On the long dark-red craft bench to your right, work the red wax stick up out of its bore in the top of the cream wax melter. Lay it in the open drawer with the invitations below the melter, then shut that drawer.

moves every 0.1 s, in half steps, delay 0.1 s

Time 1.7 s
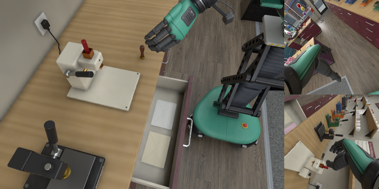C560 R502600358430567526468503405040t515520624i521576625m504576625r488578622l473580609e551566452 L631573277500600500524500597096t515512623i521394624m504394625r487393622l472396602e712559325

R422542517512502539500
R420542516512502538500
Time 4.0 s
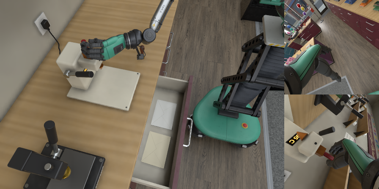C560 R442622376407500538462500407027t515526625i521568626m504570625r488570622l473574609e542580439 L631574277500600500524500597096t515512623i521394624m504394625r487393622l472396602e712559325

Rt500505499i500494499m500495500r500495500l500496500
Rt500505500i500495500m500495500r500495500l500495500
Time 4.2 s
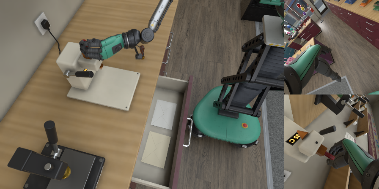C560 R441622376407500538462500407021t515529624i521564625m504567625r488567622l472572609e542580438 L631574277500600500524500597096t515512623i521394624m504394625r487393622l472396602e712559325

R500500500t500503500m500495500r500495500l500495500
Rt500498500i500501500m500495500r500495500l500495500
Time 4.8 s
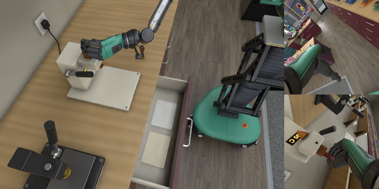C560 R441622376407500538462500407016t515530624i521561626m504561626r488557622l472561610e542580438 L631574277500600500524500597096t515512623i521394624m504394625r487393622l472396602e713559325

Rt503528488i499485494m500493496
Rt503526490i499485494m500493497
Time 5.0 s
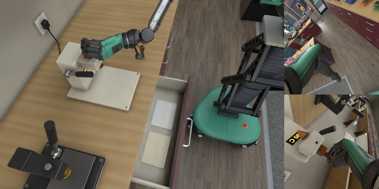C560 R441622376407500538462500407011t515534624i521560625m504561625r488556622l472558610e542580438 L631573277500600500524500597096t515512623i521394624m504394625r487393622l472396602e712559325

R500494500i500484494m501492497
R500488500
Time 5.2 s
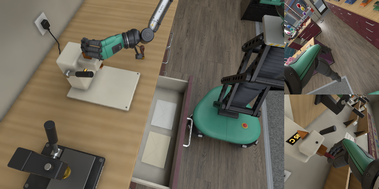C560 R441622376407500538462500407011t515535624i521560625m504561625r488556622l472558609e542580438 L631573277500600500524500597096t515512623i521394624m504394625r487393622l472396602e712559325

R500480500
R500474500
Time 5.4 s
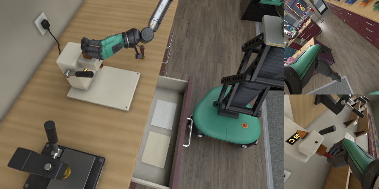C560 R441621376407501538462500407010t516535624i522560625m505560625r488556622l472558609e542580439 L631574277500600500524500597096t515512623i521394624m504394625r487393622l472396602e712559325

R500464500
R502458501
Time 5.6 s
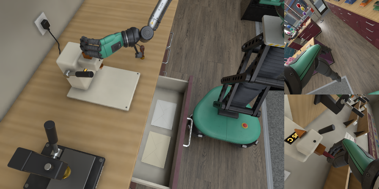C560 R441620376407501538462500407010t518535624i523560625m505560625r488556622l472558609e542579439 L630574277500600500524500597096t515512623i521394624m504394625r487393622l472396602e712559325

R504454502
R504452502t499524490
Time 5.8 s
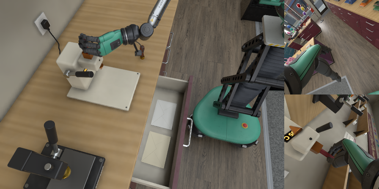C560 R441616376407501538462500407010t518535624i523560625m505560625r488556622l472558609e543578440 L631574277500600500524500597096t515512623i521394624m504394625r487393622l472396602e712559325

R502460501
R503484499
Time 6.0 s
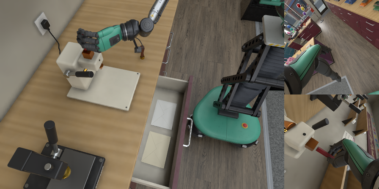C560 R441611376408500538462499408010t516535624i523560625m505561625r488556622l472558609e543576441 L631573277500600500524500597096t515512623i521394624m504394625r487393622l472396602e712559325

hold
hold
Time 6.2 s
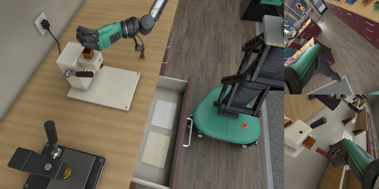C560 R441609376407500538462500407010t515535624i522560625m505561625r488556622l472558609e544575441 L631573277500600500524500597096t515512623i521394624m504394625r487393622l472396602e713559325

R500502500
R504500500t502522491i498486494
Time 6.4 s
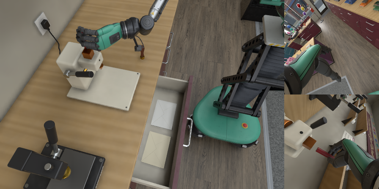C560 R441610376407500538462500407010t515535624i522560625m505561625r488556622l472558609e544575441 L631574277500600500524500597096t515512623i521394624m504394625r487393622l472396602e713559325

R521498497498500495500t501518493i498488495m500493497
R542498492495502488500t501516494i498489496m500494497
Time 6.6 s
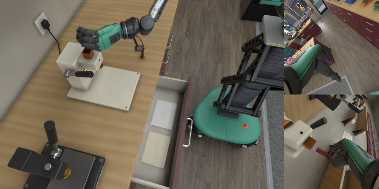C560 R441610376407500538462500407010t515535624i522560625m505561625r488556622l472558609e544575441 L631574277500600500524500597096t515512623i521394624m504394625r487393622l472396602e712559325

R565498486490502479500t501514495i499490497 L502498501
R581508482487502473500t501513496m500495498
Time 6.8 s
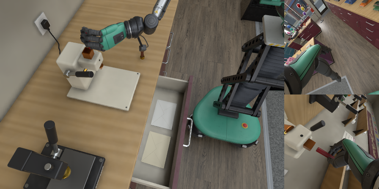C560 R446610375408506538462500408011t515534624i521560625m504561625r488556622l472558609e544573443 L631574277500600500524500597096t515512623i521394624m504394625r487393622l472396602e712559325

R590526480483502467500t501512496i499491497
R590546480482504464500m500496498
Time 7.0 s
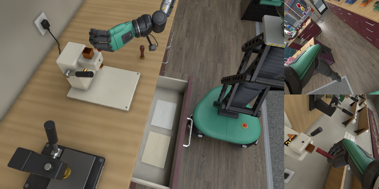C560 R455612373409517538461499408011t515534624i522560625m504561625r488556622l472558609e546570445 L631573277500600500524500597096t515512623i521394624m504394625r487393622l472396602e712559325

R589556482483504462500t501512496i499492497
R587560483483502462500m500496499e505502512
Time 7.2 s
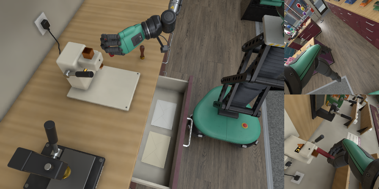C560 R464617371412530537460498408011t515534624i521560625m504560625r488556622l472557609e547569446 L631573277500600500524500597096t515512623i521394624m504394625r487393622l472396602e712559325

R584560484483502462500m500497499
R585560482483504462500
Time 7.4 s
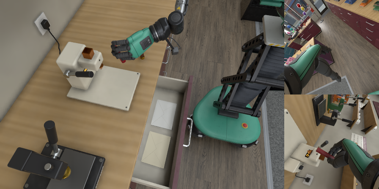C560 R473624369417543535460497409011t515534624i521560625m504561625r488556622l472557609e548568448 L631573277500600500524500597096t515512623i521394624m504394625r487393622l472396602e712559325

R585560482483504462500t501511497i500493498
R585560482483504462500
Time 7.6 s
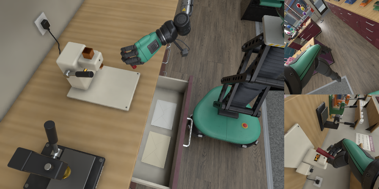C560 R481631367424556533458497409012t515534624i521560625m504561625r488556622l472557609e548569448 L631573277500600500524500597096t515512623i521394624m504394625r487393622l472396602e712559325

R585562482483502462500
R584562484483502462500
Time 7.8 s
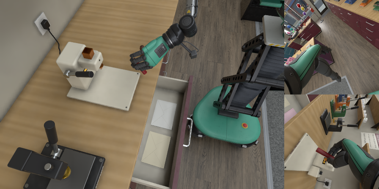C560 R490637366432567530457497410012t515533624i522560625m504561625r488556622l472557609e548569449 L631573277500600500524500597096t515512623i521394624m504394625r487393622l472396602e712559325

R584562484482502464500
R581562485482504464500
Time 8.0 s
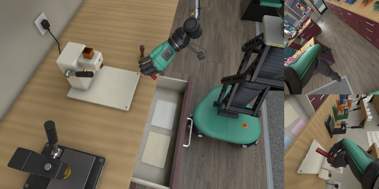C560 R499644364441577526456497410012t515533624i522560625m504561625r488556622l472557609e548570449 L631573277500600500524500597096t515512623i521394624m504394625r487393622l472396602e712559325

R580564484483504462500
R574566486483502462500
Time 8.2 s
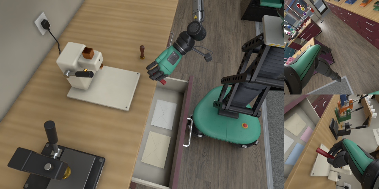C560 R507651362451585522455497411012t515533624i522560625m504561625r488556622l472557609e548571449 L631573277500600500524500597096t515512623i521394624m504394625r487393622l472396602e712559325

R567570487483502462500
R559576489483502462500
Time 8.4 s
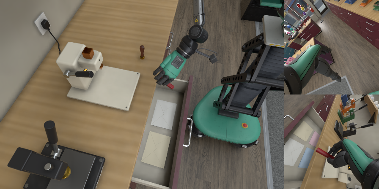C560 R515658360463591517454498411012t515533624i522560625m504561625r488556622l472557609e547572448 L631573277500600500524500597096t515512623i521394624m504394625r487393622l472396602e712559325

R546584494483504462500
R533594496482502464500
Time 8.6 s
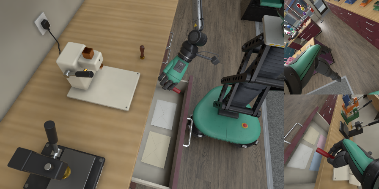C560 R521666359475596512453499412012t515533624i522560625m504561625r488556622l472557609e546574447 L631573277500600500524500597096t515512623i521394624m504394625r487393622l472396602e712559325

R516602499482502464500
R505610503484502465500
